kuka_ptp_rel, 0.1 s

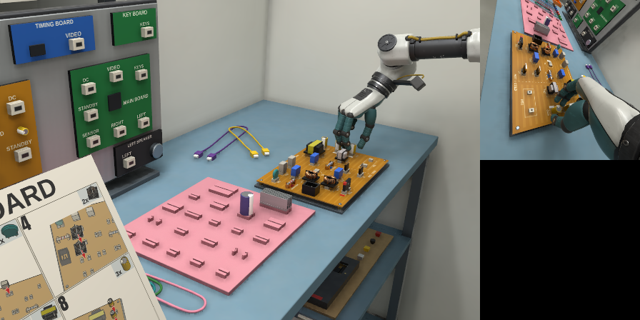R joints 0 65 65 106 -61 -69, 362 -592 46, 3 6 -100, 84 53 5, 24, tips 15 27 124, 23 67 125, 6 66 125, -10 40 66, -21 39 59. Torso joints 391. Base. Camera 420 589 489, 17 -90 -40, -98 -20 3

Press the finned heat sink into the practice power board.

PTP_REL {A1 1.42, A2 -1.48, A3 -1.75, A4 -1.49, A5 -0.71, A6 -1.01}
GRIP(24.2)
SET_torso({t1 7.4})
